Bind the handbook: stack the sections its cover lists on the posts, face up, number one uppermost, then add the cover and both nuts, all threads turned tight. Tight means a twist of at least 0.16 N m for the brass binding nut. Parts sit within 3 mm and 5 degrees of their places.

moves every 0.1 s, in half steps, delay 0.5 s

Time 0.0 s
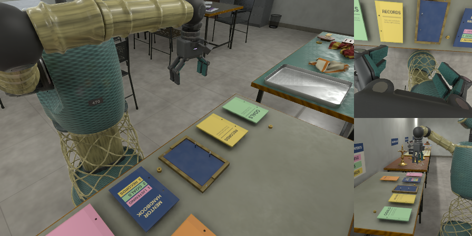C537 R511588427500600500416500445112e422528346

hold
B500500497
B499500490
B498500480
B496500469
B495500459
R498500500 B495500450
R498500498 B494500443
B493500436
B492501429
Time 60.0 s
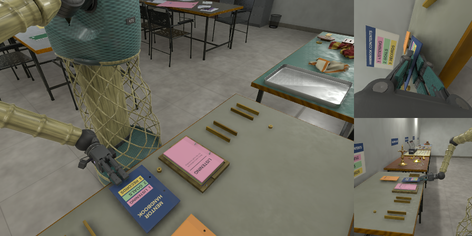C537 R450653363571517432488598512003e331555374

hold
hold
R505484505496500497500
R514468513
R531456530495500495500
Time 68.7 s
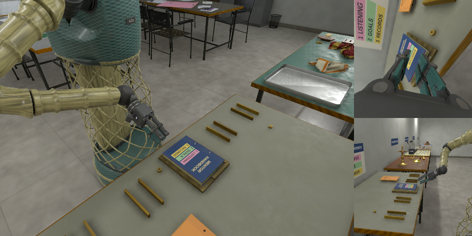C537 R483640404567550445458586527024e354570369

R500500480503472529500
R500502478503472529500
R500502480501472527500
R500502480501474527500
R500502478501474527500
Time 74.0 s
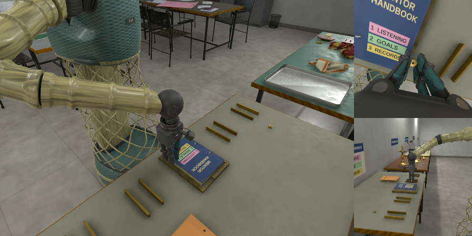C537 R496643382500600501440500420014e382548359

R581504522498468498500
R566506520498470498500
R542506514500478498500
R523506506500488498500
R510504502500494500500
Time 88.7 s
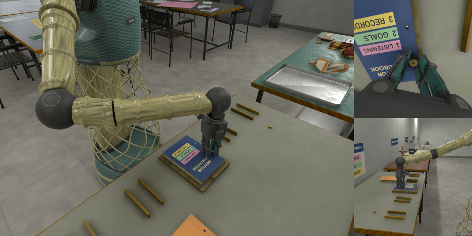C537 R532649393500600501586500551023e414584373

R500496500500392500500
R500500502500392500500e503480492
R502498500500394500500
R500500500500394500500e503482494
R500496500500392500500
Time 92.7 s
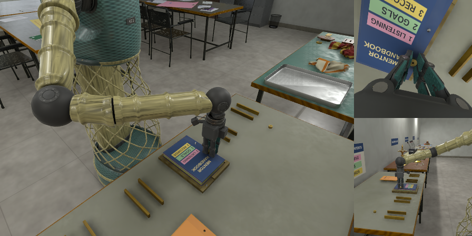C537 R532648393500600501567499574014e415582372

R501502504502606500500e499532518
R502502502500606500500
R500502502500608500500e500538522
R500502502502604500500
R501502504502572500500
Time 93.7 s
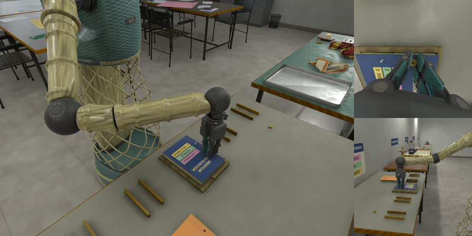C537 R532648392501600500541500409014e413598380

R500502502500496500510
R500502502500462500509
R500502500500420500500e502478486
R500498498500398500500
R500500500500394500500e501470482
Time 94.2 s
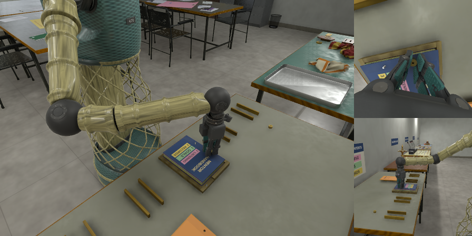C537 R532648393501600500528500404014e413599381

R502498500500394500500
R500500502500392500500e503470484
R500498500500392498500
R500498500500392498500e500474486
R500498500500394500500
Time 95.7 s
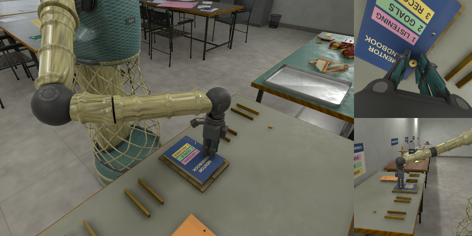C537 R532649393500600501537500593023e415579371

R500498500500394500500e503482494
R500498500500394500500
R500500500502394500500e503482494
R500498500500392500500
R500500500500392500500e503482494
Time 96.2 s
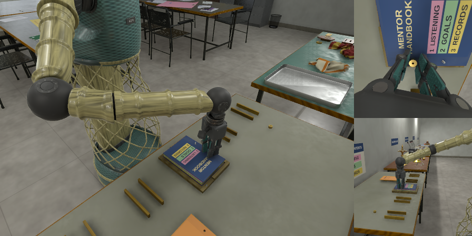C537 R532649393499600500442499581023e416574369

R500498500500392500500
R500500502500394500500e503486496
R500498500500396500500
R500500500500398500500e503486496
R500498500500398500500
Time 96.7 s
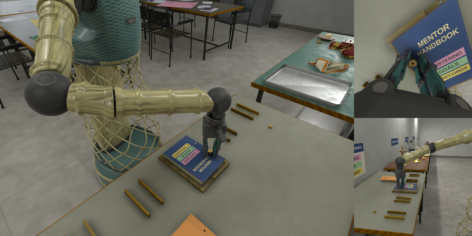C537 R532649393500600500401500486023e418567367

R500500502500424500477
R502498500500500500500e498504502
R500500502500568500500e495520505
R500500502500598500500
R500500502500604500500
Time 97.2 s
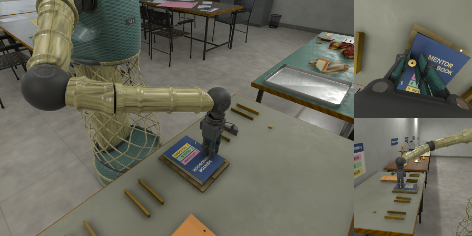C537 R533649393500600500448500415023e419564366

R500500502500604500500e495516503
R500500502500606500500
R500500500500606500500e495522505
R500500500500606500500
R500500502500606500500e495524507
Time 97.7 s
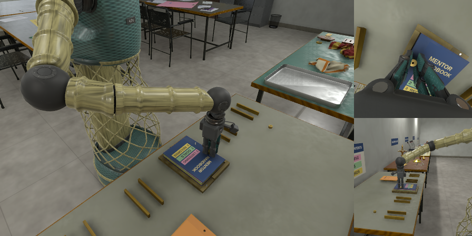C537 R532649393500600500439500421014e418564366

R500500500502608500500
R500500500502608500500
R500500502500608500500e495518505
R500500502500608500500e494528509
R500500502500606500500
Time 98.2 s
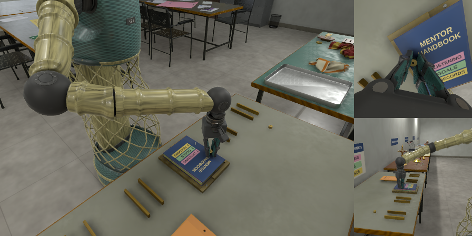C537 R532649393500600500400500507014e417569367

R500500502500606500500e497522508
R500500502500606502500
R500500502502608500500e496524510
R500500502502608500500
R500500502500606500500e496526511
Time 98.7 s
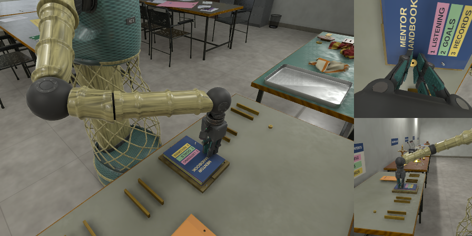C537 R532649393500600501452499588014e416574369

R500500502500606500500
R500500502502608500500e496528511
R500500502502608500500
R500500502500606502500e498530514
R500502502500606502500
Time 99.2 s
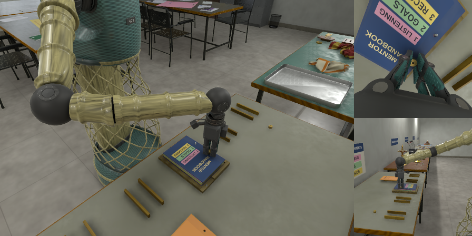C537 R532649393500600501548499588014e415580371

R500500502502606500500e497530516
R500500502502608500500
R500502502502608500500e499532518
R500502502500606502500
R500502502500606502500e502536523
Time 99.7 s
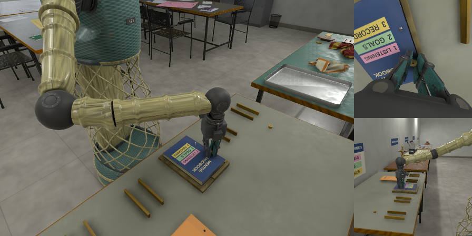C537 R532649393500600501600500508014e414587374

R500502502502580500500
R500502502502536500500
hold
R500502502500500500500
hold
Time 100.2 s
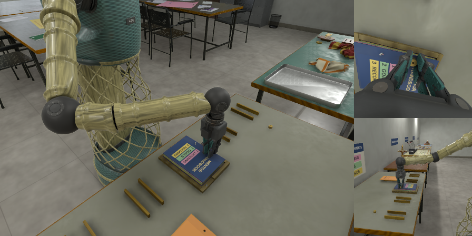C537 R532649392500600500553500415014e413597380

R500502500500500500510
R500502500500472500509
R500500500500428500500
R500500500500400500500e501470482
R500500500500394500500
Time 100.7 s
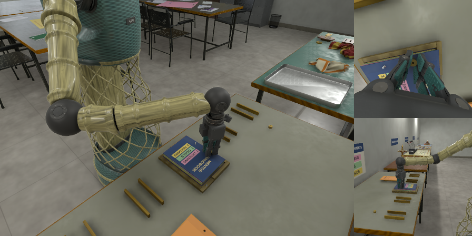C537 R532649392501600500529500404014e413599381

R500500502500392500500e501472484
R500498500500392500500
R500498500502394500500
R500498498502394498500e502474486
R502500500500392498500
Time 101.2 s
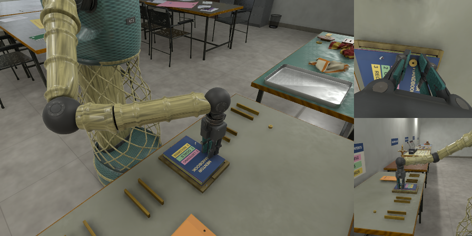C537 R532649392500600500566500425023e413594378

R500500502500392498500e504476489
R500500500500392500500
R500498500500394500500e504476490
R502498500500394500500
R502498502500392500500e503480492
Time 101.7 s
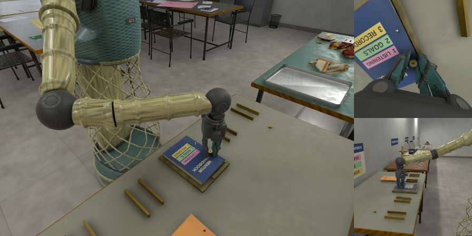C537 R532649393500600501599500515023e414586374

R500500500500392500500
R500500500500394500500e503480492
R500498500500394500500
R500498502502392500500e503480492
R500500502502392500500
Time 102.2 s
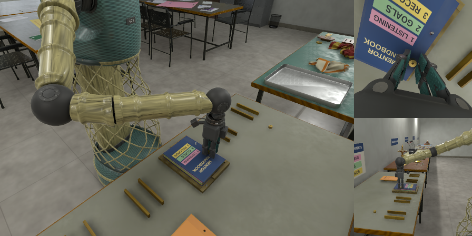C537 R532649393500600501541499591023e415579371

R502500500500394498500e503482494
R500498500500394498500
R500498500500394500500e503482494
R500498500500392500500
R500500502500392500500e505486497
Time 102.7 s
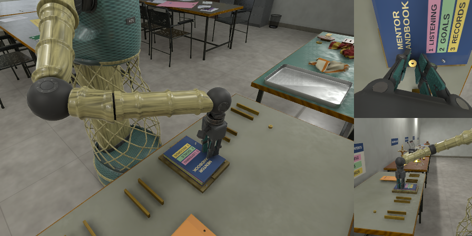C537 R532649393499600501445499584023e417574369

R500498500500394500500
R500500502500394500500
R502498500500396500500e503486496
R500498500500398500500
R500500502500398500500
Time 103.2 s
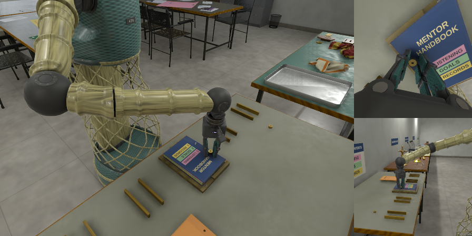C537 R532649393500600501400500500023e418568367

R500498500500412498477e503486496
R502498500500482500500
R500502502500558500500e497516504
R500502502500596500500
R498502502500602500500e495516503
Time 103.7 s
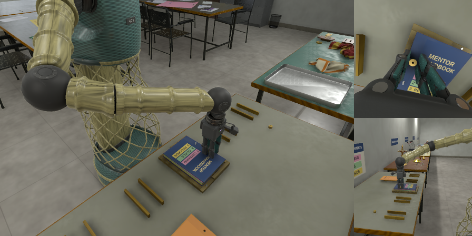C537 R532649393500600501444500417023e419564366

R500502500500604500500
R500502500500606500500e495520505
R500502500500608500500
R500502502500608500500e495522505
R500502502500606500500
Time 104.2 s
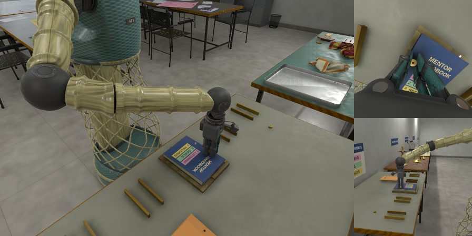C537 R533649393500600500442500419014e419564366

R500502502502606500500e495524507
R500502500502608500500
R500502502500608500500e495522507
R500502502500608500500
R500502502502608500500e495524507
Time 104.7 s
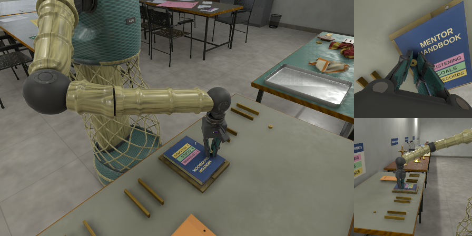C537 R533649393500600500400500504014e418568367

R500502502502608500500
R500502502500608502500e496526510
R500502502500608502500
R500502502502608500500e496528511
R500502502502610500500
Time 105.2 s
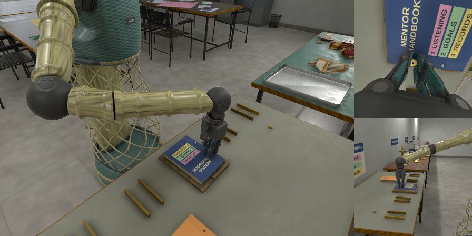C537 R533649393500600501457500590014e416575369

R500502502500610500500e496528511
R500502502500610500500
R500502502502610500500e496530513
R500502502502610500500
R500502502500610502500e497530516
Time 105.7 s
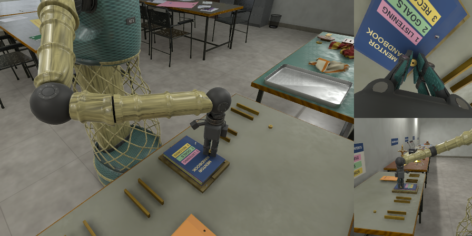C537 R532649393500600501543499590014e415580371

R500502502500610502500
R500502502502610500500e497532516
R500502502502610500500
R500502502502612500500e499536520
R500502502502612500500
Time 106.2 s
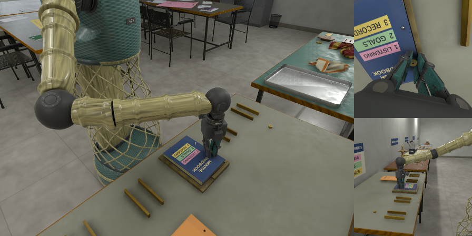C537 R532649392501600501600499503014e414588375

R500502502500592500500e499534520
R500502502500552500500
hold
hold
R500502502502506500520
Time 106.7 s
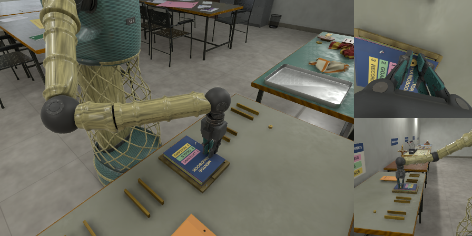C537 R532649392501600500558500418014e413596379

hold
hold
hold
R500500500500496500500
R502500502500460500500
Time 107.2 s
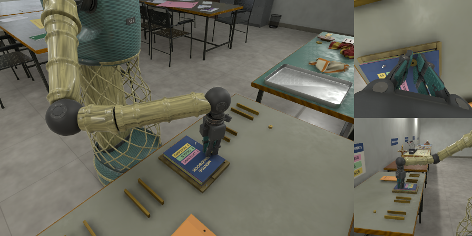C537 R532649392500600500531500405014e413598380

R502500500500420498500
R500500500500398498500e499470484
R500500500500392500500
R500500500500394500500e503472484
R498500498500394500500
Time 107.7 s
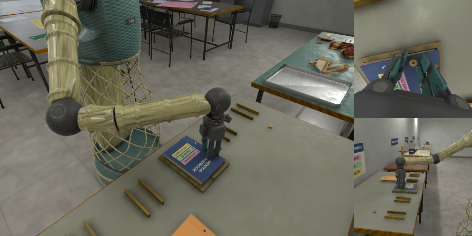C537 R532649393500600500530500405034e413598380

R498500500500394500500e498474486
R500500498502394498500
R500500500502392498500e502474488
R500500498500392498500
R500500500500394498500e504478490
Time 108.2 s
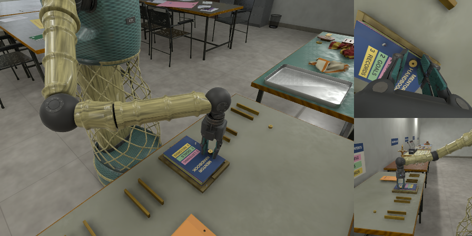C537 R532649393500600501596500472034e414589375

R500500500500394500500
R502500502500410500500
R502500500500450500500
hold
hold
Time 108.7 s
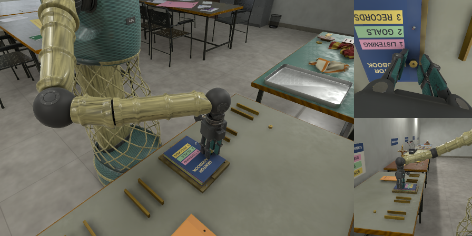C537 R532649393500600501582499557034e414583372

hold
hold
R502500502
R503500505e502506502
Re500506502
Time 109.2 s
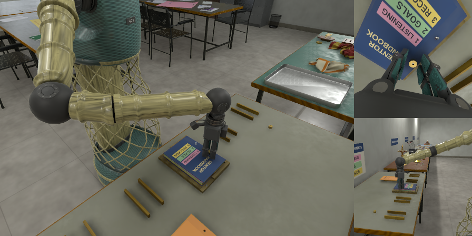C537 R532649392500600501534499594034e415578370

hold
hold
R500490500500494500500
R500478500500486500500
R506464503500476500500
R512460510500466500500
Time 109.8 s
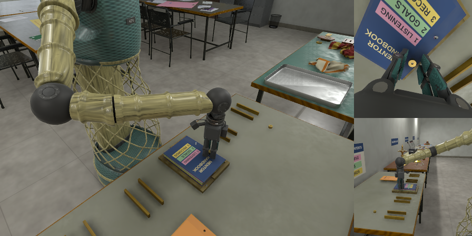C537 R533649393500600501534499594034e415579371

R531466520500462500500e532490504
R553476532500462500500e554498514
R573490545500462500500e577502524
R588498554500462500500e592498530
R595504559500462500500e599504540
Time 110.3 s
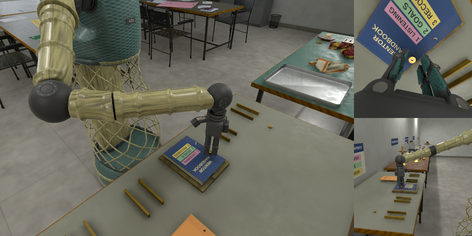C537 R534643394500600501518499598034e417575369

R595504559500462500500
R595506559498462498500
R596504557498462498500
R597504560500462500500e595498559
R597504562500462498500e594498565
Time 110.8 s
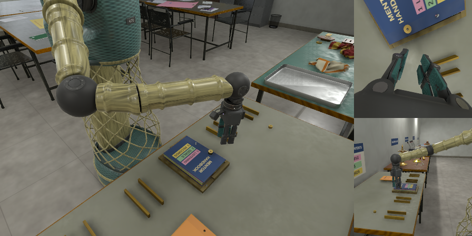C537 R551640404499600501485499599034e432575374

R595506561498462498500e591494569
R596504557498462498500e591488573
R595506559498462498500e589490581
R596504557498464498500
R592502555500464498500
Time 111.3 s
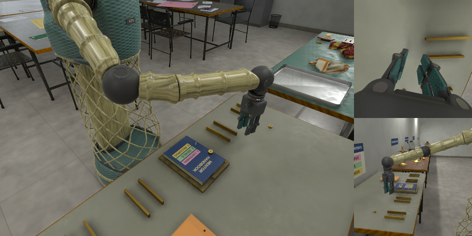C537 R579642422499600502448498586034e464574392

R584504551500466498500
R564504540498474498500
R542500526498484498500
R519500509498492498500
R506500503
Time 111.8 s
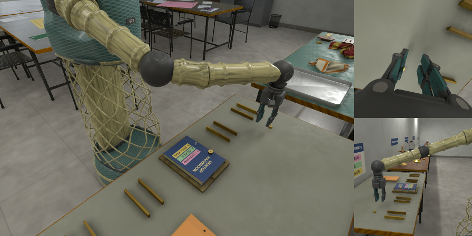C537 R602643436499600501424498565034e484571409

hold
hold
hold
hold
R498500498
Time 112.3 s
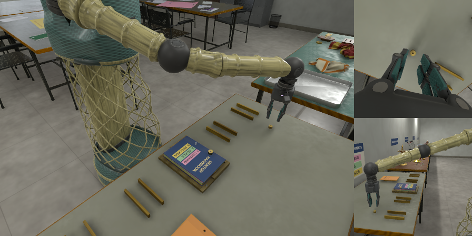C537 R615644443499600501414499551034e497567427

R496500497
R498500498
hold
hold
hold
R498518500
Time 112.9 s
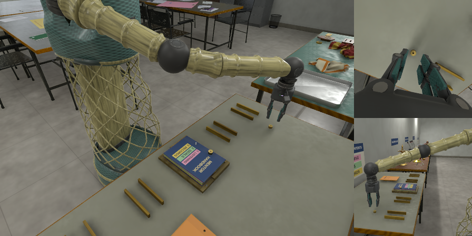C537 R615644443499600500414499551034e497567427

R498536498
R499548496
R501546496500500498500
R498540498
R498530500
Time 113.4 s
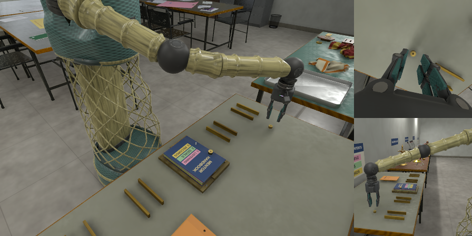C537 R614645443500600500414499551034e497568427

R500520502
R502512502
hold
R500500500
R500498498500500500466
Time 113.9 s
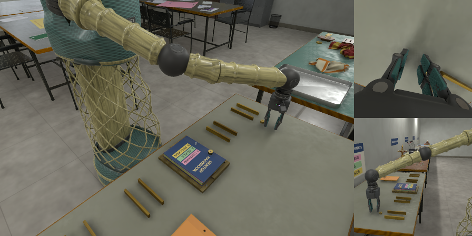C537 R614656442500600501414499551034e497572430

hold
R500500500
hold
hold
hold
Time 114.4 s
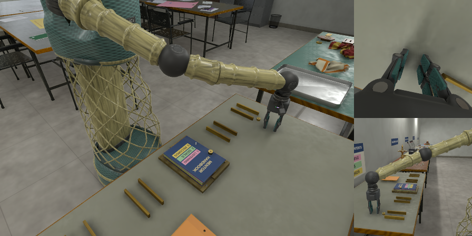C537 R614659442500600501414500551034e498573432

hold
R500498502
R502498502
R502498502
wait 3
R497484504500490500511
